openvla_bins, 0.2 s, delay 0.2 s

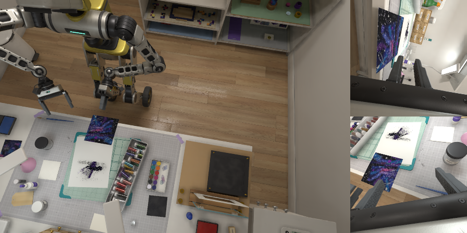R -612 -38 1034, 24 87 43, -94 32 -12, 110. L -420 -52 1123, -17 98 -13, -2 -13 -99, 24. Base. Camera 1145, 1 -30 -95

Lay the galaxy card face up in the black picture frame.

128 128 128 128 128 128 255 128 140 156 104 125 128 56 128 128 128
